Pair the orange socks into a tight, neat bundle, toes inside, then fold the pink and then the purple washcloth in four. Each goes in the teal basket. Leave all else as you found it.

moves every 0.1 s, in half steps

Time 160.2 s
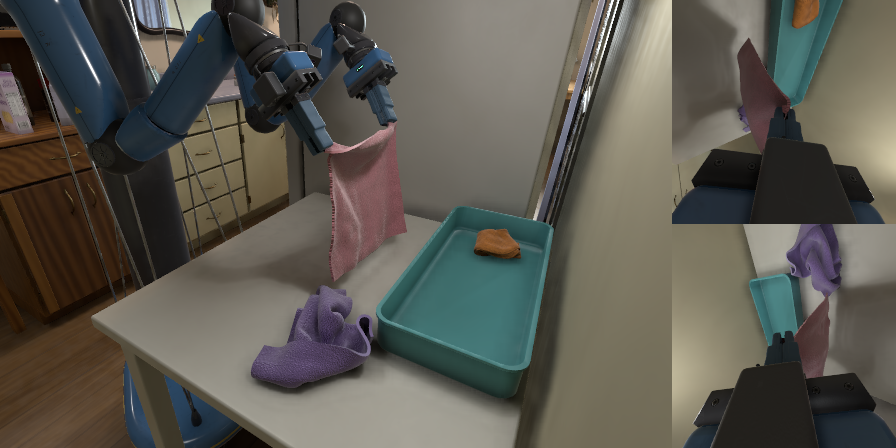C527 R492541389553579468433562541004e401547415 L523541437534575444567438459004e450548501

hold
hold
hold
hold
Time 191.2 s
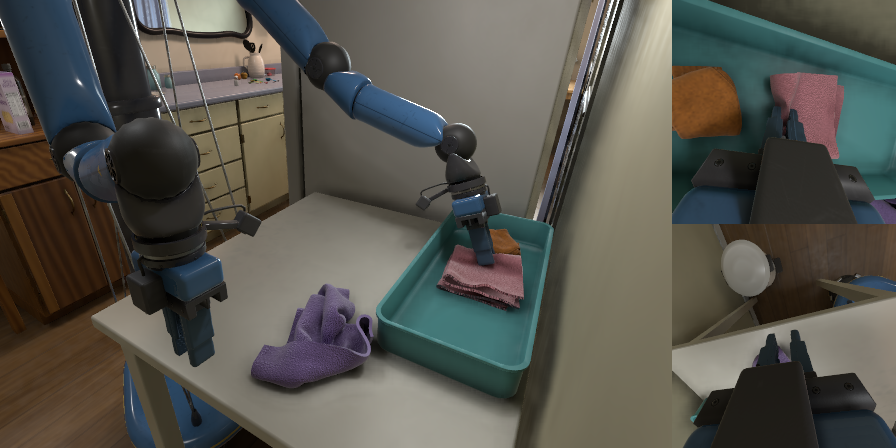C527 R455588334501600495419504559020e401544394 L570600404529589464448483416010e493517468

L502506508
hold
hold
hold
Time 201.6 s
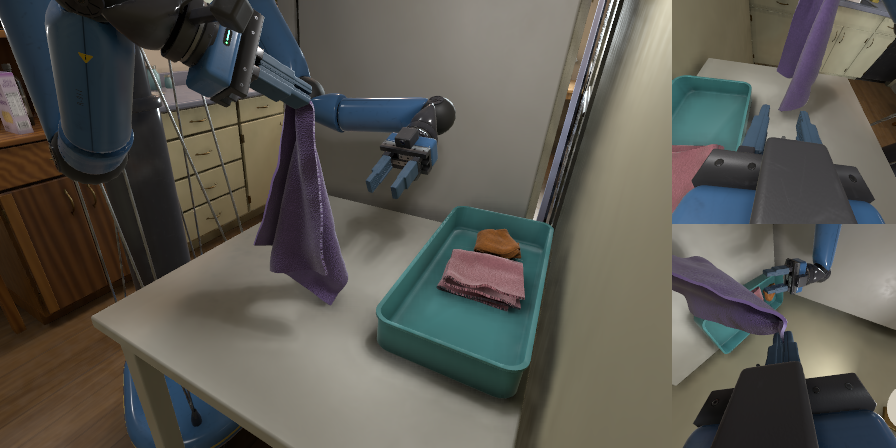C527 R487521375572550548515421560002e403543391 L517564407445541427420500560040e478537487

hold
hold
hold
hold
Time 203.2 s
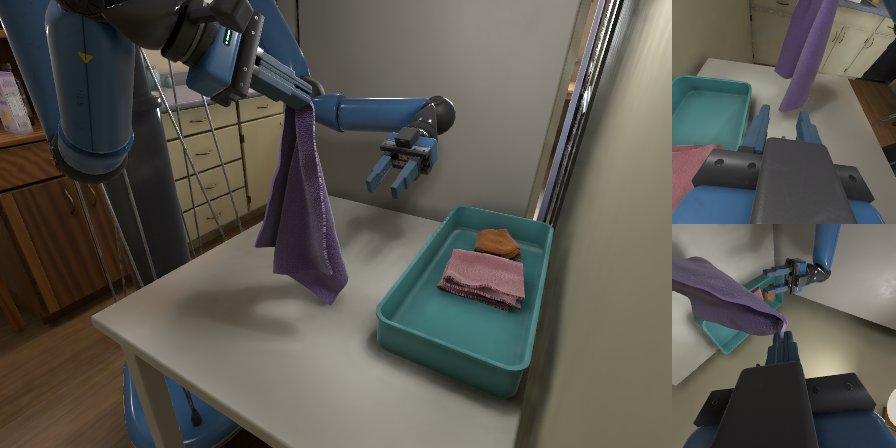C527 R487521375572550548515421560002e403543391 L517564407445541427420500560040e478537487

hold
hold
hold
hold
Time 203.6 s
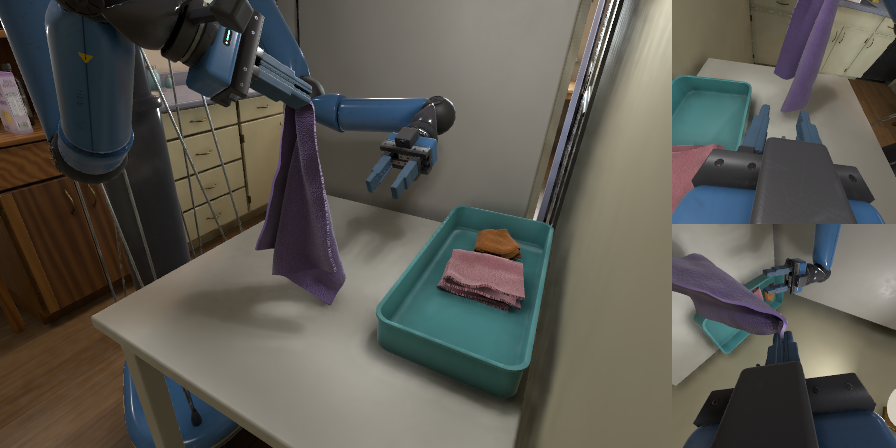C527 R487521375572550548515421560002e403543391 L517564407445541427420500560040e478537487

hold
hold
hold
hold
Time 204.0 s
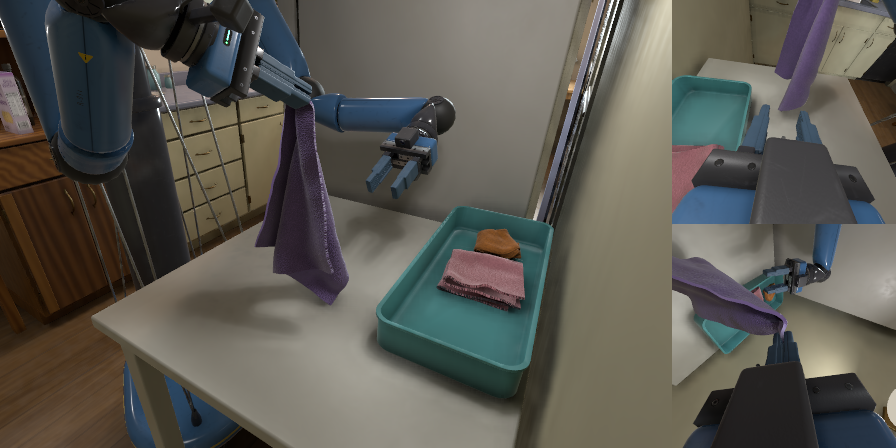C527 R487521375572550548515421560002e403543391 L517564407445541427420500560040e478537487

hold
hold
hold
hold
hold
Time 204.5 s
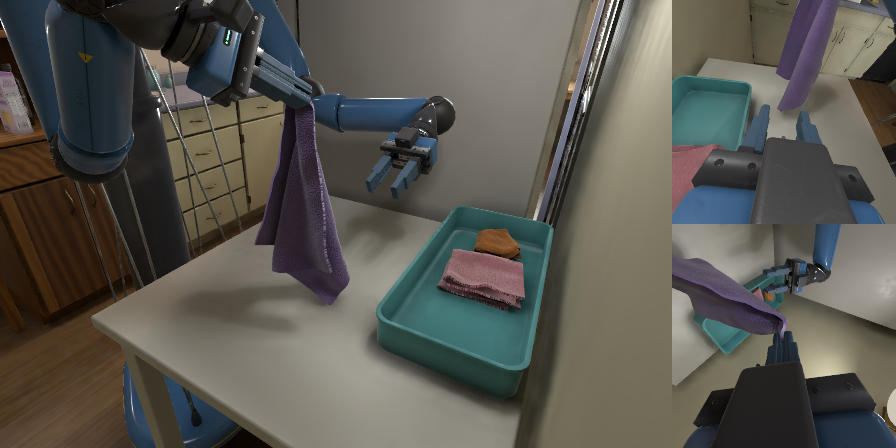C527 R487521375572550548515421560002e403543391 L517564407445541427420500560040e478537487

hold
hold
hold
hold
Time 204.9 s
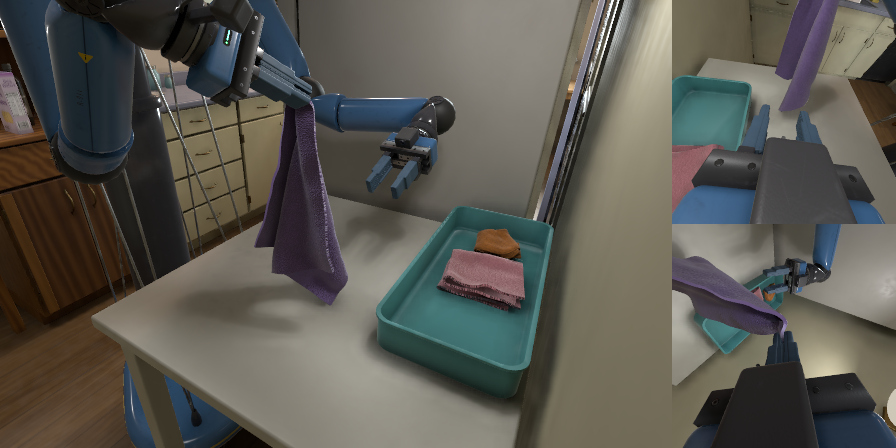C527 R487521375572550548515421560002e403543391 L517564407445541427420500560040e478537487

hold
hold
hold
hold
hold
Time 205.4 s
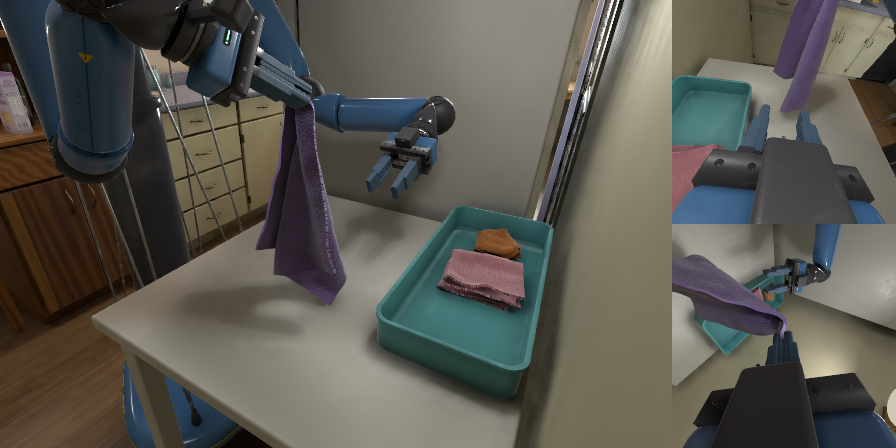C527 R487521375572550548515421560002e403543391 L517564407445541427420500560040e478537487

R500498500500506500500 L497498503500498500500
R501498497500514500500 L494498506500496500504
R503498495499526498500 L491498511500492500500
R504498492499536498500 L488494514498488501500
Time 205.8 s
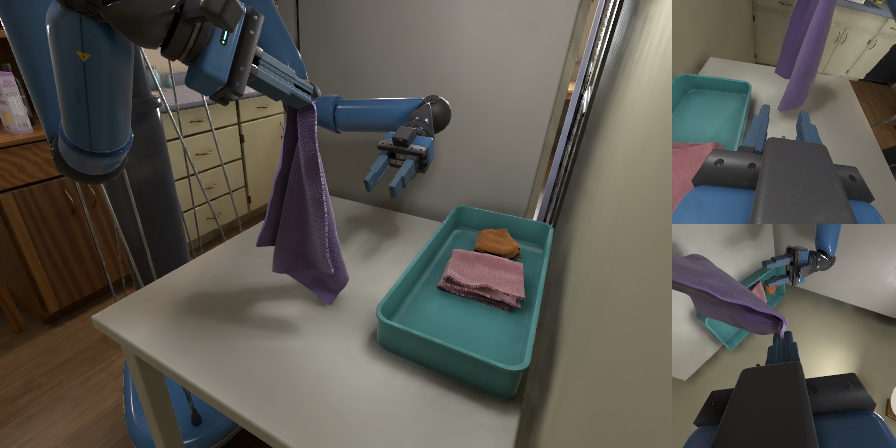C527 R487521374577550540521421557002e401544394 L516564408448541425418500557040e475538489

R504498492500544500500 L483492518498486501500
R505498490500548500500 L481492519500486500500
R505498488500550500500 L483494518500486500500
R505498488500550500500 L484494517500486500500
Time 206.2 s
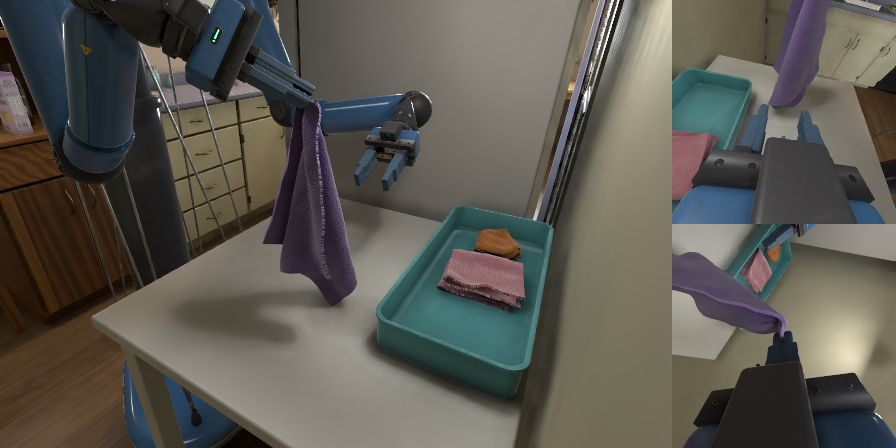C527 R488520372586550511540421546002e396547403 L512562412456541420412501548044e466543494

R501498491500548500500 L482494516501486502500
R500498494500548500500 L481494512500486500500
R498498494500550500500 L478494511498486501500
R496496493500550500500 L476494512498486501500
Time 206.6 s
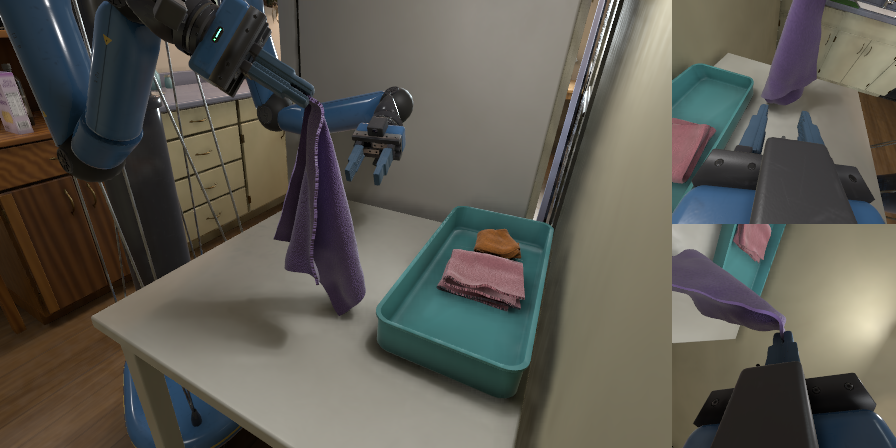C527 R489520370584550480554421529002e392549410 L508561415465541415407500538044e457547499

R494498494500550500500 L476494512500486500500
R496498493500550500500 L478494509500486500500
R496498495500548500500 L479494507500486500500
R494498495500548500500 L477494507500486500500
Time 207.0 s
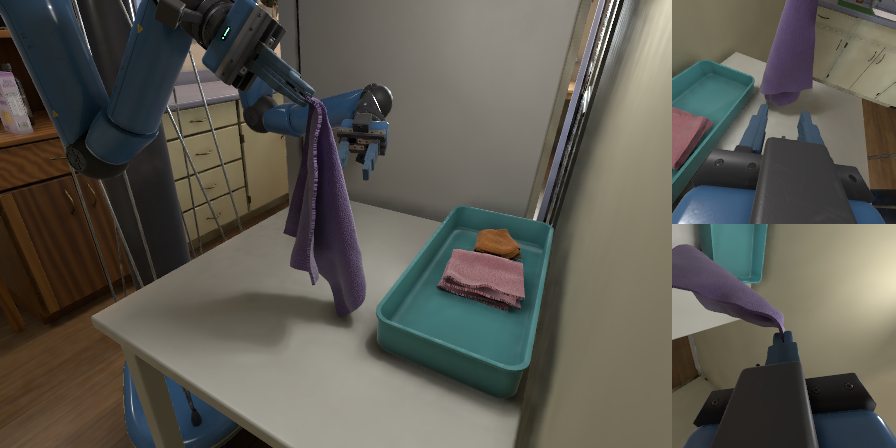C527 R488519369571550451561421507002e394549413 L503560417475541412404500528044e447549503

R491498499500548500500 L476494505498486501500
R490498501500548500500 L474494504498486501500
R490498501500548500500 L473494502500486500500
R488498502501548502500 L473494500500486500500
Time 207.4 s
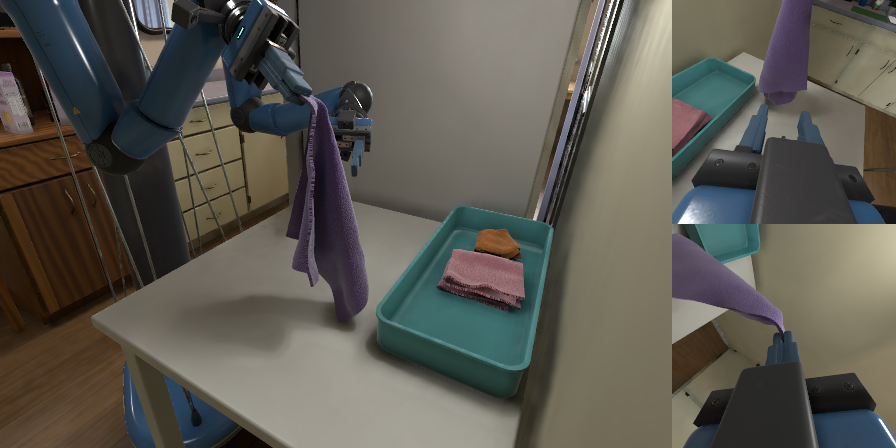C527 R486519369549549429559420486003e401547416 L497558418485541410401500517044e438550508

R488498502501548502500 L475494500500486500500
R490498503500544500500 L477494501500488500500
R492500502500532500500 L484496501500490500500
R496500501500520500500 L488496502
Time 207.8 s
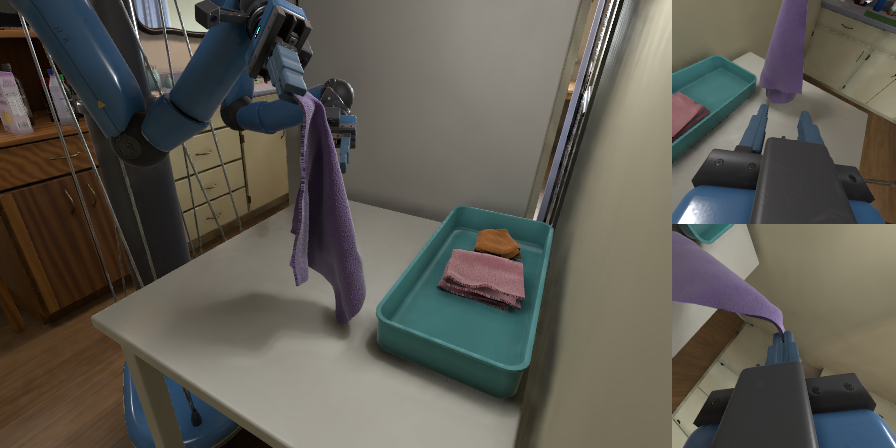C527 R484519370525550417552421468003e411544418 L493557418493541409400500508044e430550513

R498498501502510499500
hold
R499500498
hold
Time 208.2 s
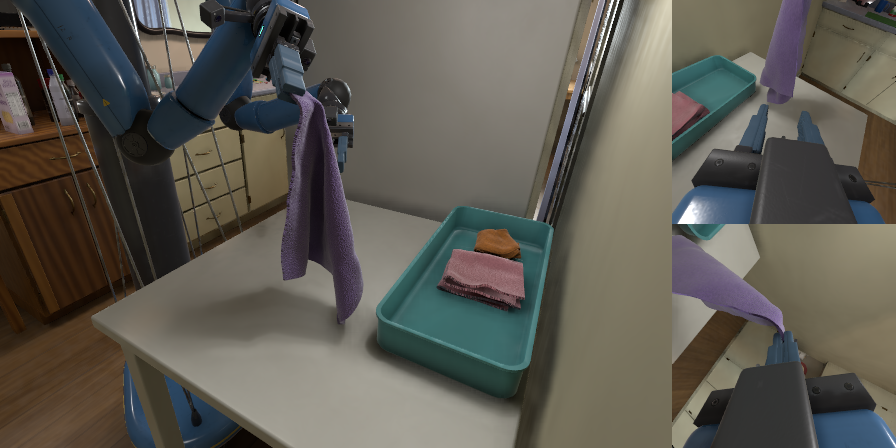C527 R484519370521550416551421466003e412544418 L492557418493541409400500507044e430549513

L500500500
hold
hold
hold
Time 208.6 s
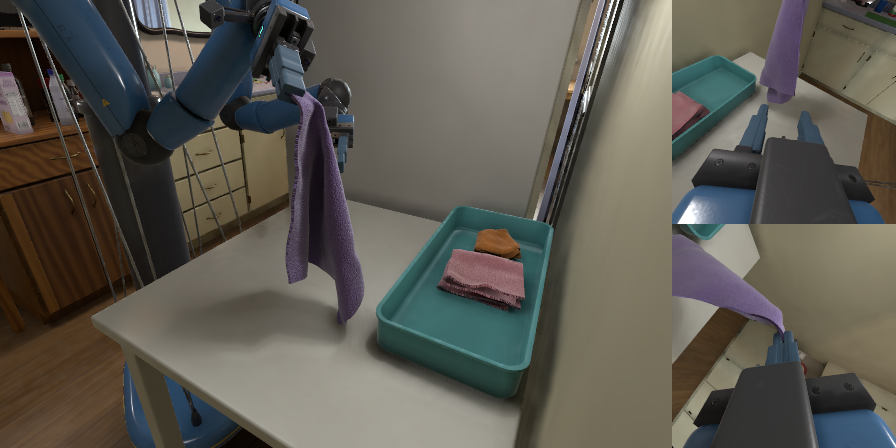C527 R484519370521550416551421466003e412544418 L492557418493541409400500507044e430549513

hold
hold
hold
hold
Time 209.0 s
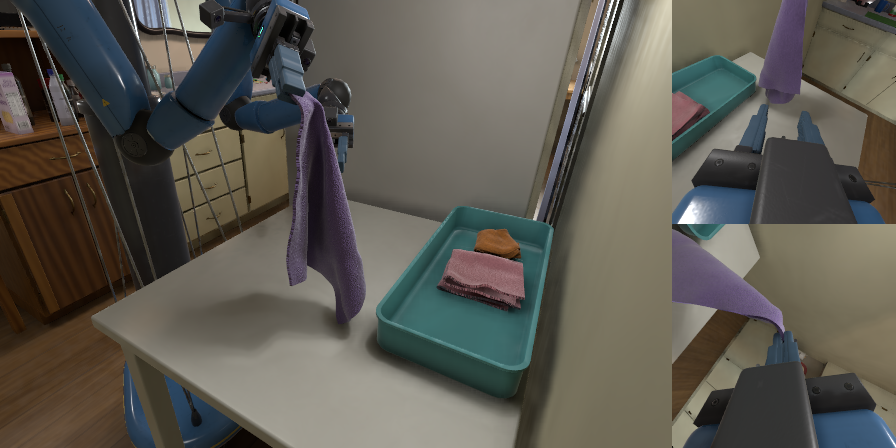C527 R484519370521550416551421466003e412544418 L492557418493541409400500507044e430549513

hold
hold
hold
hold
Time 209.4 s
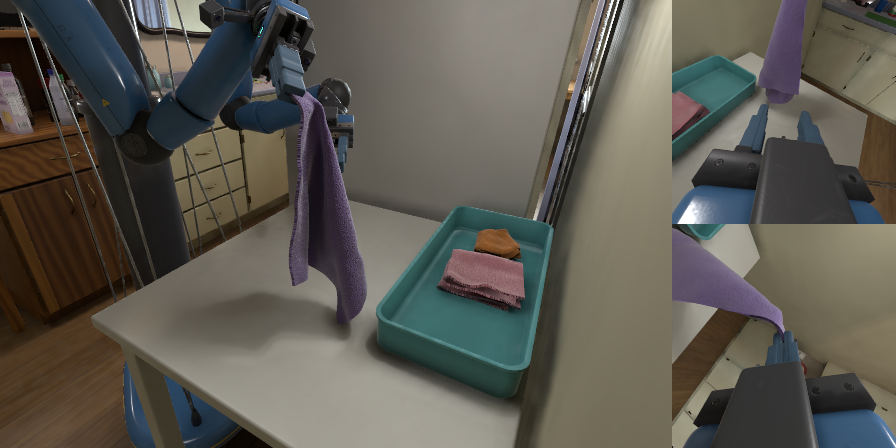C527 R484519370521550416551421466003e412544418 L492557418493541409400500507044e430549513

hold
hold
hold
hold
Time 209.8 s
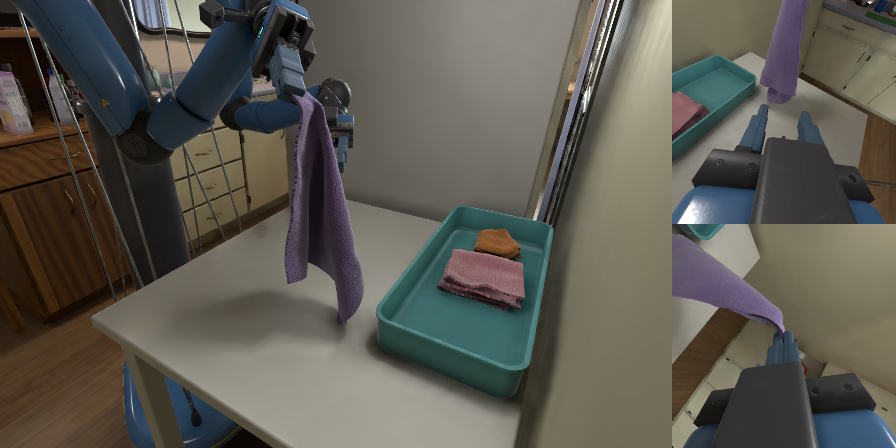C527 R484519370521550416551421466003e412544418 L492557418493541409400500507044e430549513

hold
hold
hold
hold
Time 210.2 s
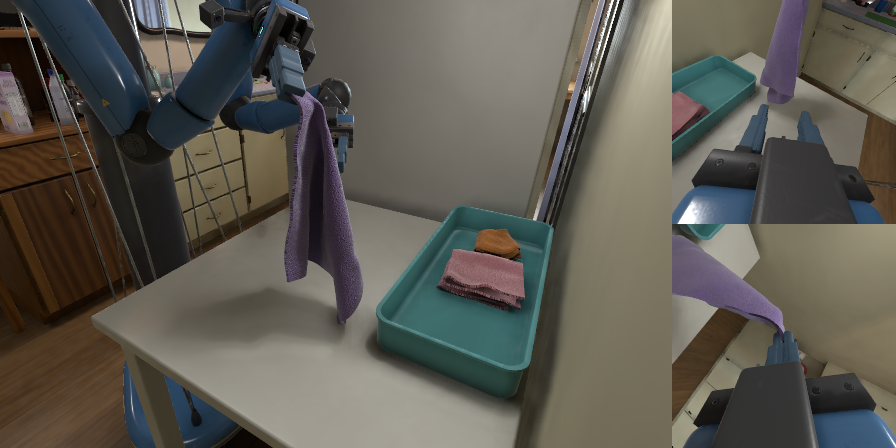C527 R484519370521550416551421466003e412544418 L492557418493541409400500507044e430549513

hold
hold
hold
hold
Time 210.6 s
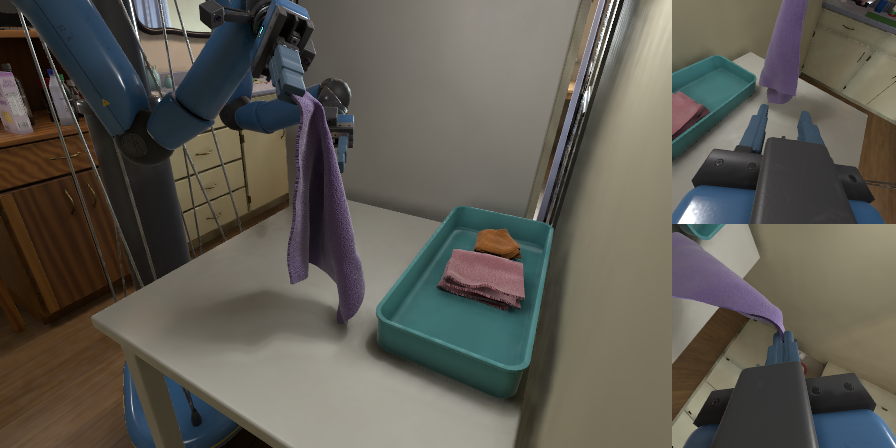C527 R484519370521550416551421466003e412544418 L492557418493541409400500507044e430549513

hold
hold
hold
hold
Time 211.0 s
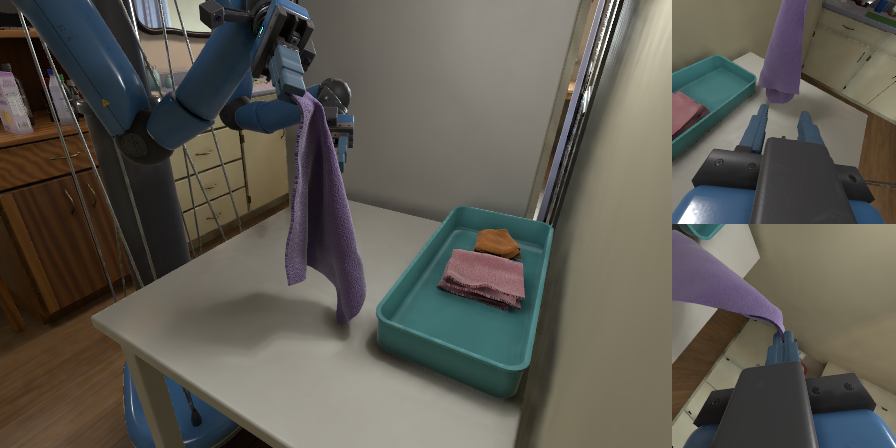C527 R484519370521550416551421466003e412544418 L492557418493541409400500507044e430549513

hold
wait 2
L493504490498490501500
L485508479497480499500
L475514466497468499500
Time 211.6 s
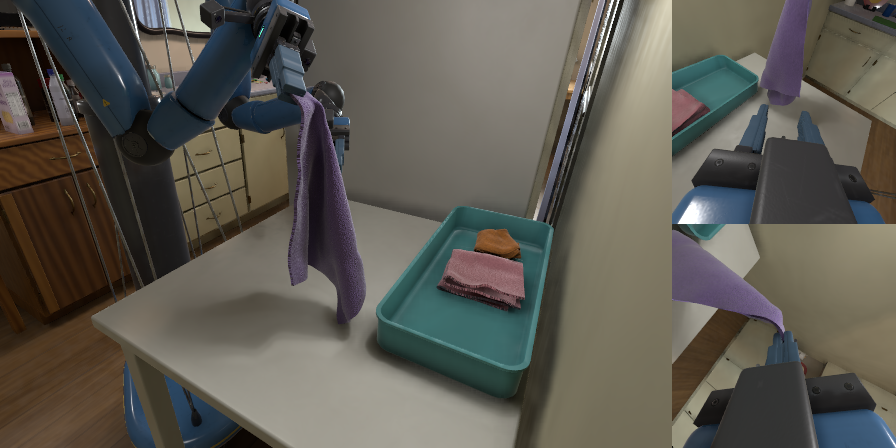C527 R484519370521550416551421466003e412544418 L491558416500540408400500500044e427549516

L470520457497456499500
L470518459497456499500
L475512468496466499500
L479510473496472499500
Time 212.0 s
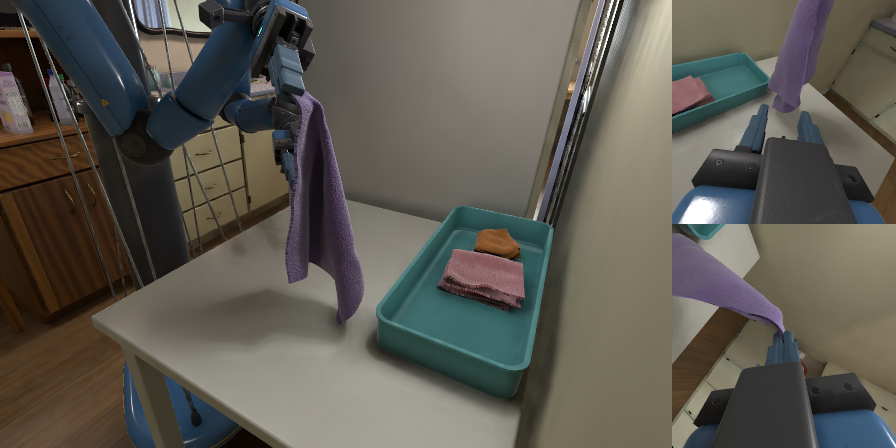C527 R483519370522550416551421466003e412544418 L485562407528539412404501470044e425548526

L481510472497474499500
L481510472497476499500
L481510472497474499500
L480512469497470499500
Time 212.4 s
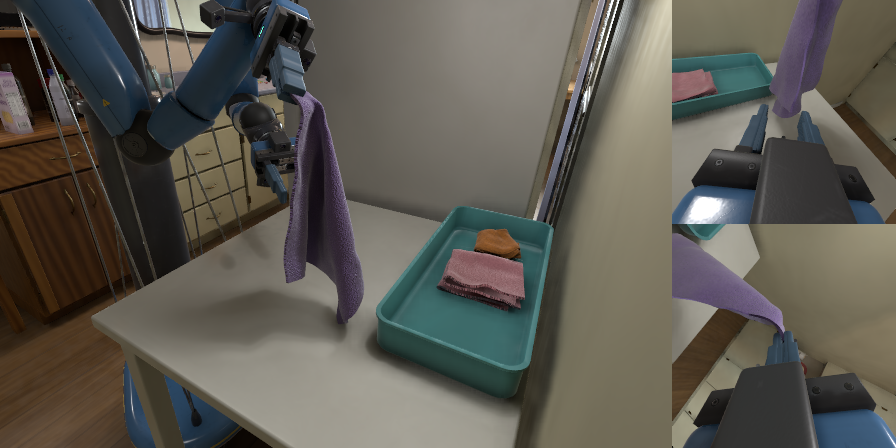C527 R484519370521550416551421466003e412544418 L480565401544537418412501453044e431548526

L482512464496468499500
L484514463496468499500
L497514463497474499500
L511516461498484501500
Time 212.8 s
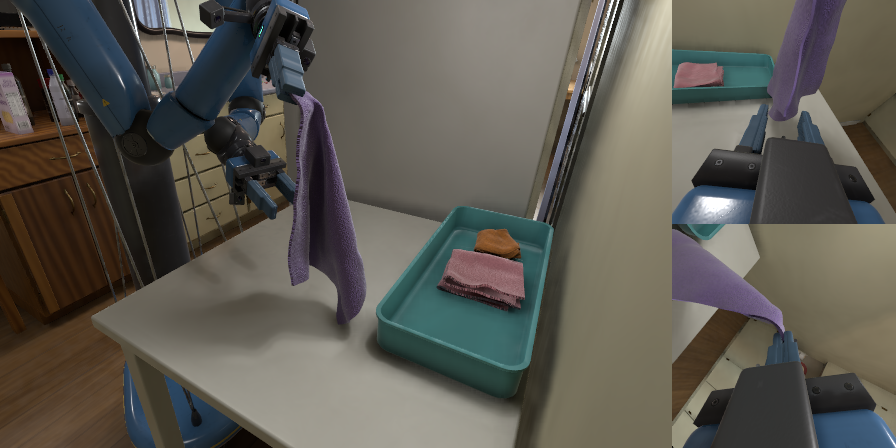C527 R484519370521550416551421466003e412544418 L477568393562534429425501434044e436550514

L522518464500492500500
L526516469500496500500
L523510478
L514506485
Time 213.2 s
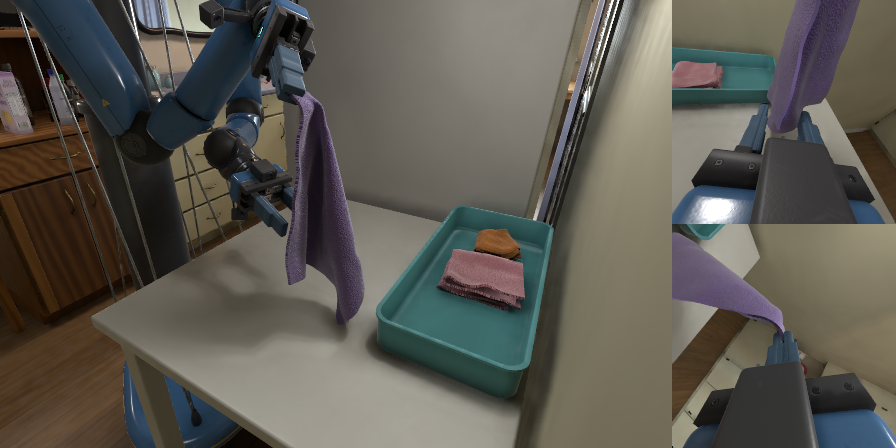C527 R484519370521550416551421466003e412544418 L482571386565534432428500431044e437550506

L506502494
L502502499
hold
hold
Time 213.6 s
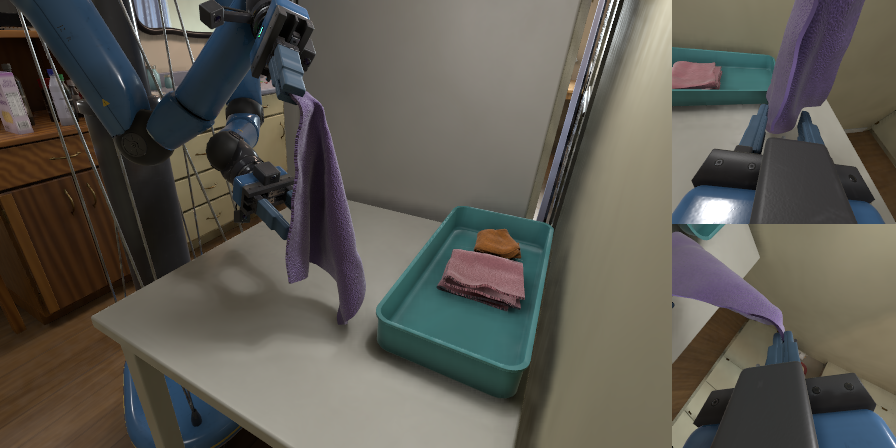C527 R484519370522550416551421466003e412544418 L483572385565534432427500431044e437550505

hold
hold
hold
hold
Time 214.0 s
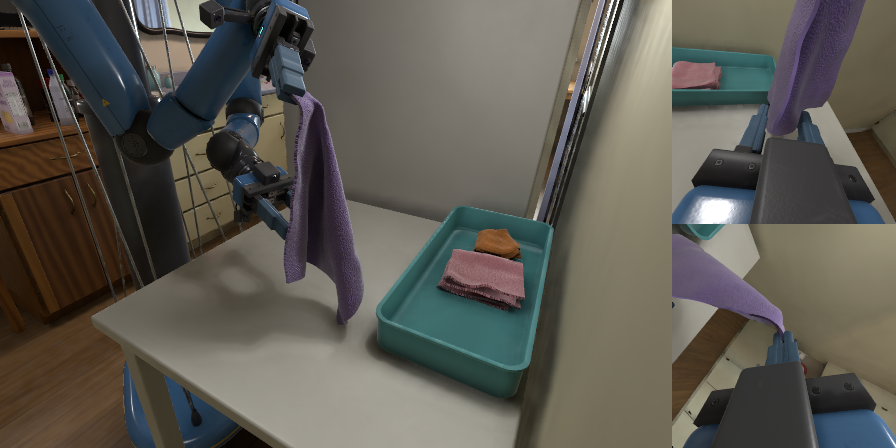C527 R484519370521550416551421466003e412544418 L483572385565534432427500431044e437550505

hold
hold
hold
hold
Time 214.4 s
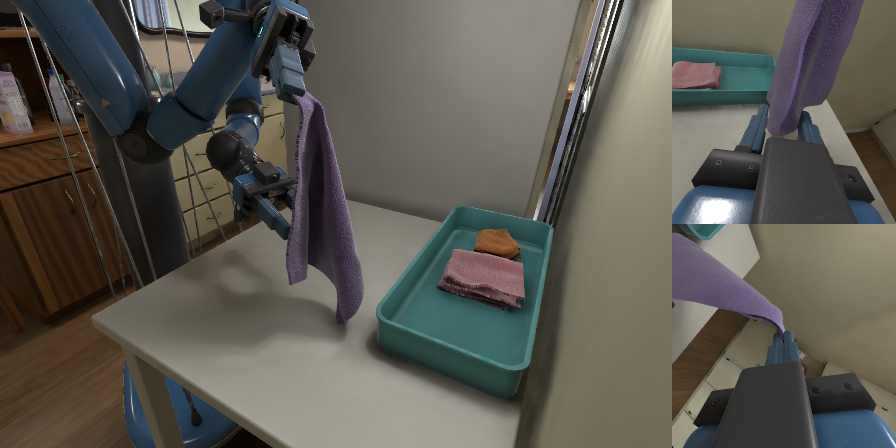C527 R484519370521550416551421466003e412544418 L483572385565534432427500431044e437550505

hold
hold
hold
hold
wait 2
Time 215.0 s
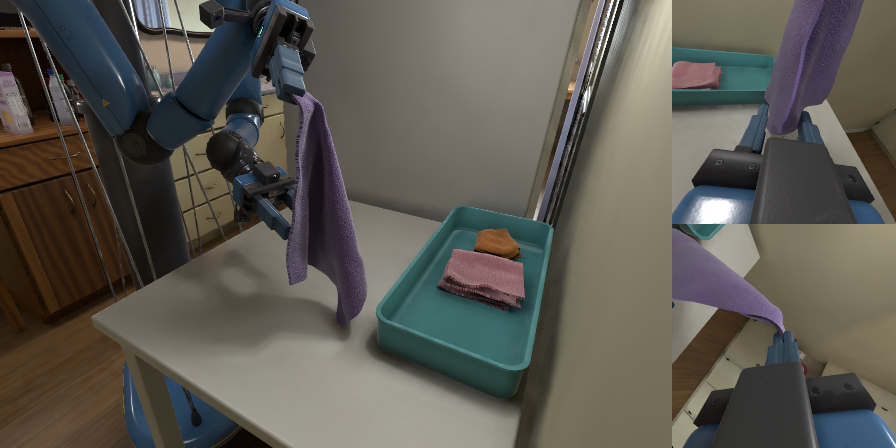C527 R484519370521550416551421466003e412544418 L483572385565534432427500431044e437550505

hold
hold
hold
hold
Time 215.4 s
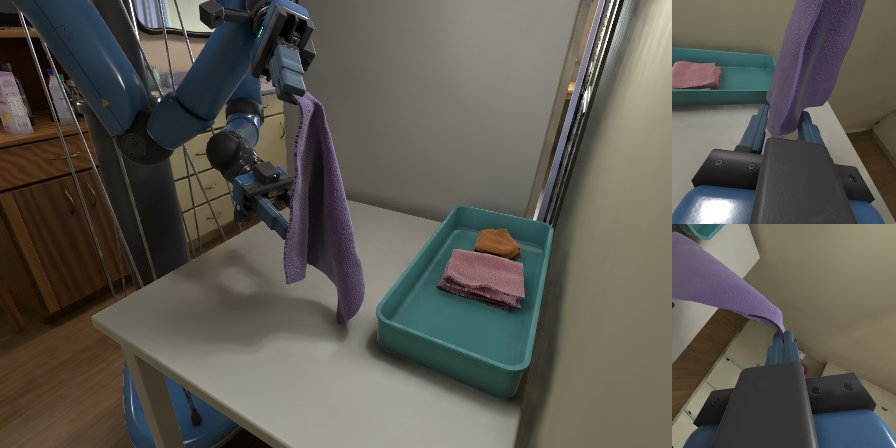C527 R484519370521550416551421466003e412544418 L483572385565534432427500431044e437550505

hold
hold
hold
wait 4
L501498502500500500488
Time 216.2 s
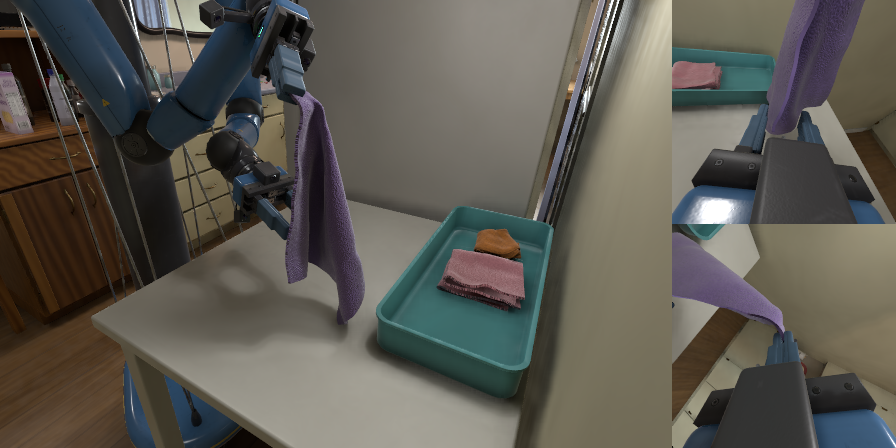C527 R484519370521550416551421466003e412544418 L483572385565534432427500431044e437550505

L503498503
L506500505500500500477
L506500505
L506500505500500500478
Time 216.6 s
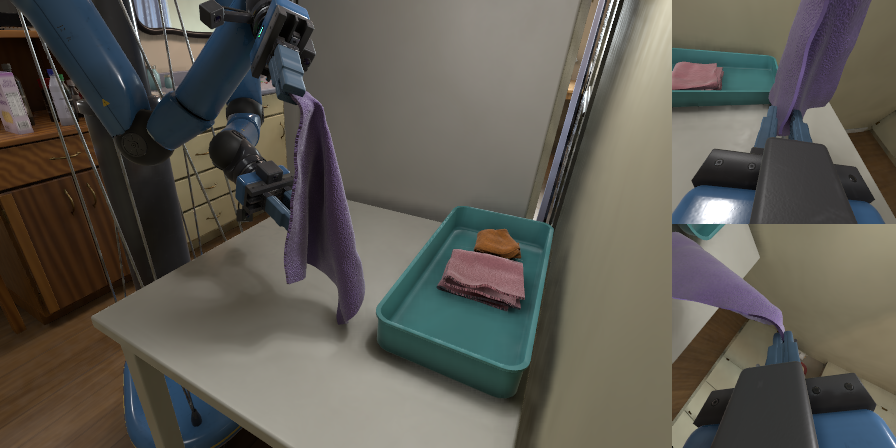C527 R484519370521550416551421466003e412544418 L484572386565534432427500431014e437550505

L506500505
L506500505
L504500505
L503500503500500500495
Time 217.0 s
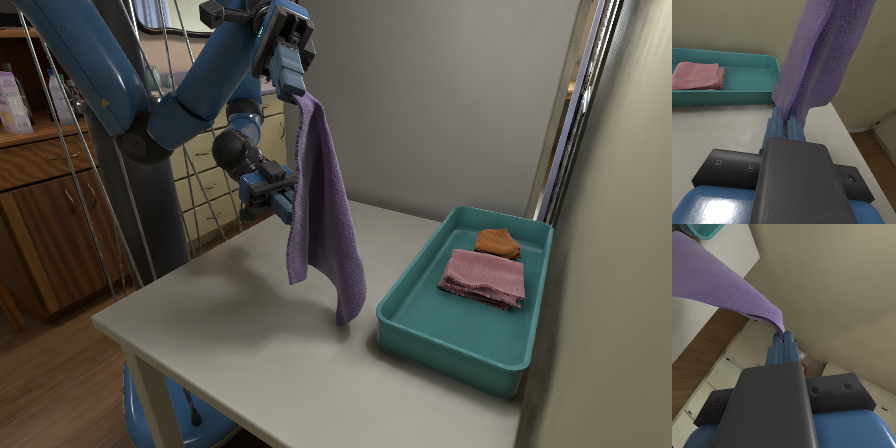C527 R484519370521550416551421466003e412544418 L485572387565534432427500431003e437550506

hold
hold
hold
hold
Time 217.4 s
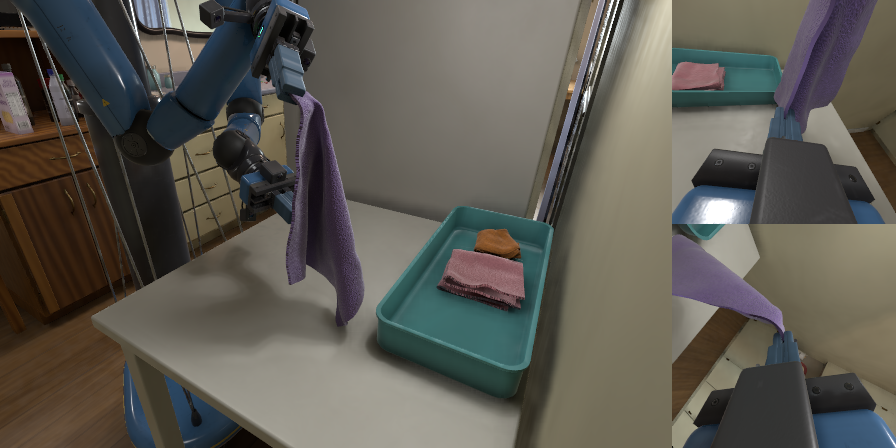C527 R484519370521550416551421466003e412544418 L486572387565534432427500431003e437550506

L498498501500500500490
hold
L500500500
L503500501502502499500
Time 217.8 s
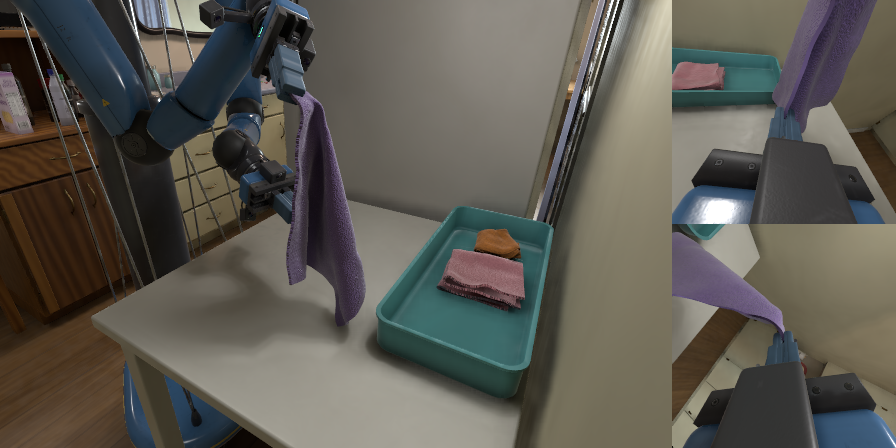C527 R484519370521550416551421466003e412544418 L486572387564534432427500431003e437550506

R500504500504498501500 L507496510507506496500
R500512500508492500500 L515494522513510494500
R498520501515486500500 L526492538524518488500
R497526499518482498500 L535488552534526483500
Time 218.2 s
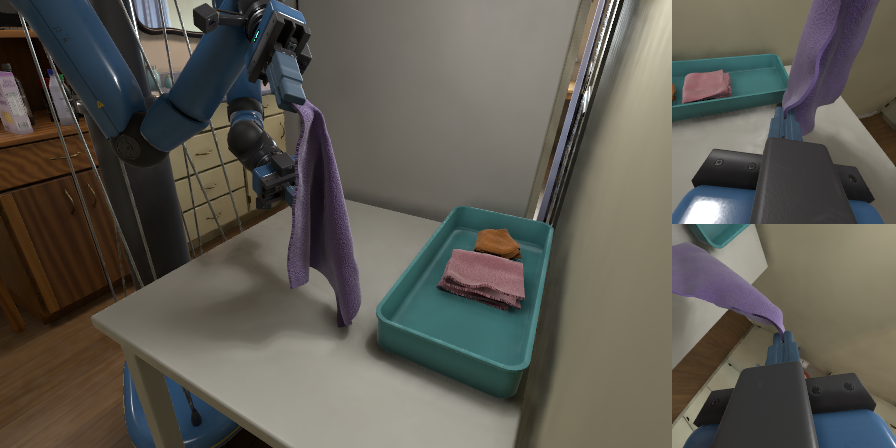C527 R484522370528556422553424464003e410544417 L490571393559540430421514441003e436550511

R497528499520480498500 L541484558538530480500
R498528501523480499500 L541482558540530479500
R500530500523480499500 L541482556540530479500
R499534498523478499500 L545470555545534477500
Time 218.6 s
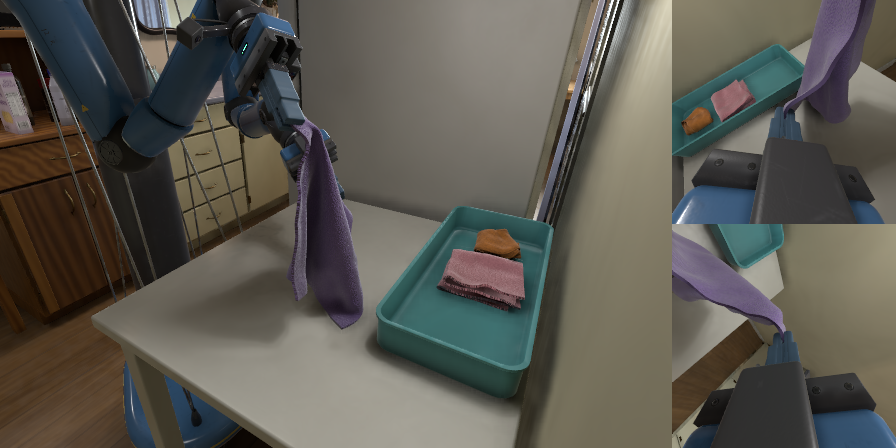C527 R483529369540567438558429460003e405546414 L499567406550552431414540468003e433549516

R499536498525478499500 L546454553551538476500
R499534498523480499500 L543436543553540475500
R497534499520480498500 L542424535553540475500
R497532499518482498500 L541422529551540476500
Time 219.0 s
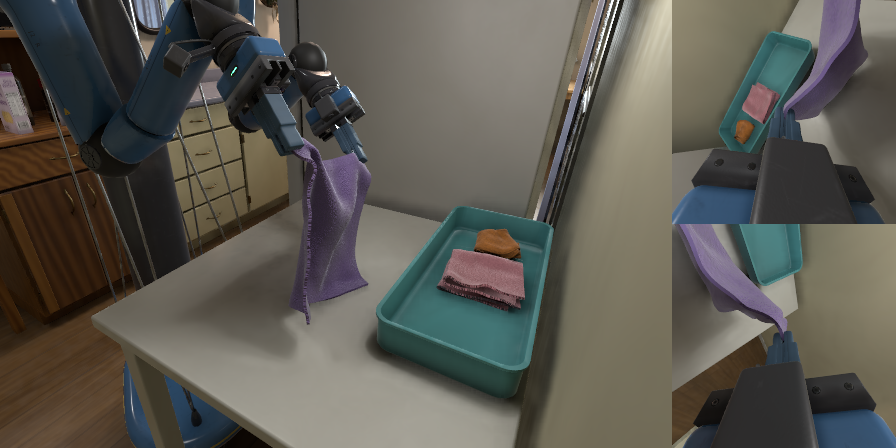C527 R483537369549576456564435459003e400547412 L509552415542569440421560513003e438550507

R499528498518484498500 L537426526547536477500
R500522500515488500500 L527444519536526482500
R500512500508492500500 L516464512524516488500
R498504501 L508482506513508494500
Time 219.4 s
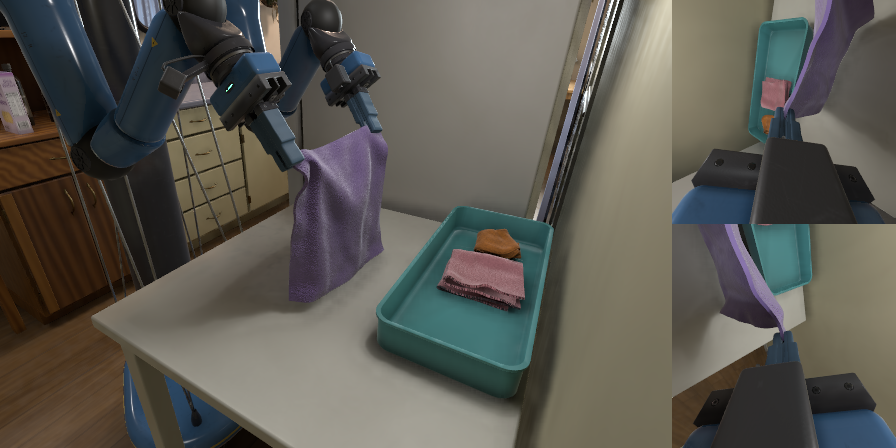C527 R483541369553579467567438458003e397548410 L514541419540577450433562541003e449548495

L503492503
hold
R500500500
hold
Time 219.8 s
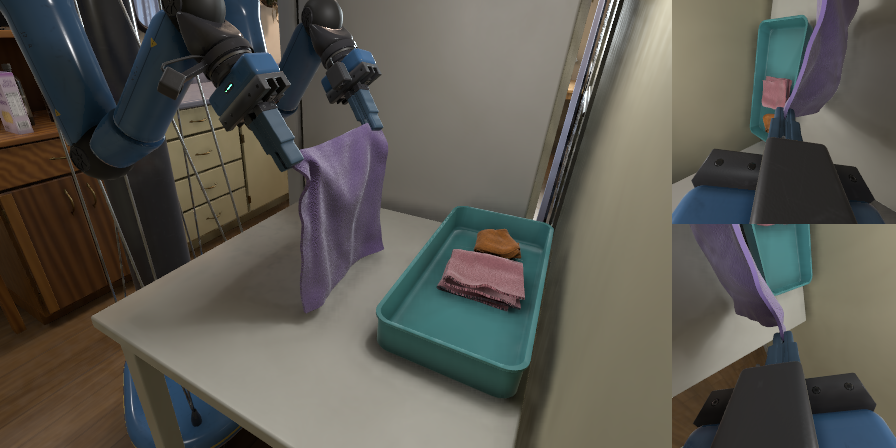C527 R483541369553579467567438458003e397548410 L514541419540577450433562541003e450547494

hold
hold
hold
hold
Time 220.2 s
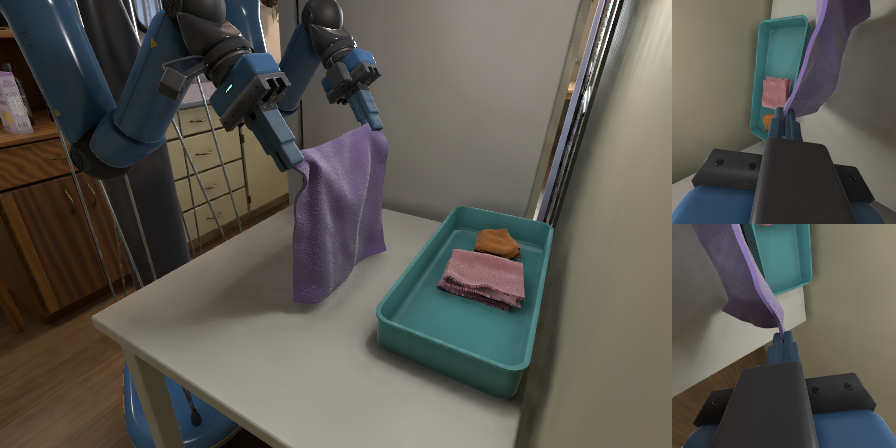C527 R483541369553579467567438458003e397548410 L514541419540577451433562541003e450547494

hold
hold
hold
hold
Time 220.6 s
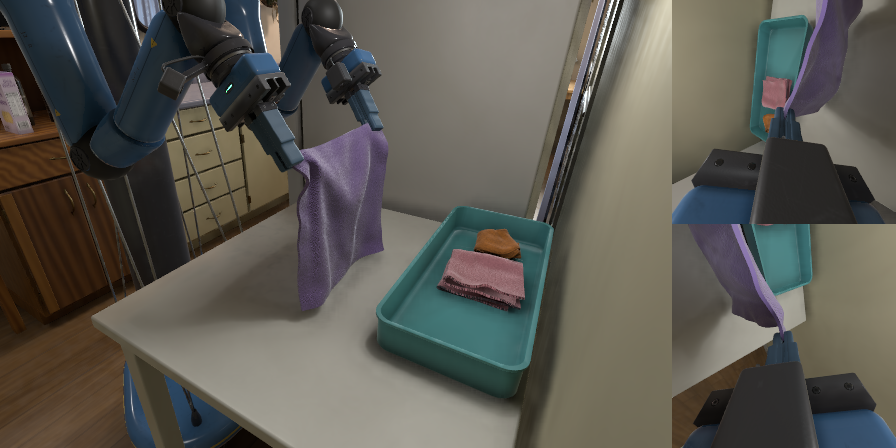C527 R483541369552579467567438458003e397548410 L514541419540577451433562541003e450547494

hold
hold
hold
hold
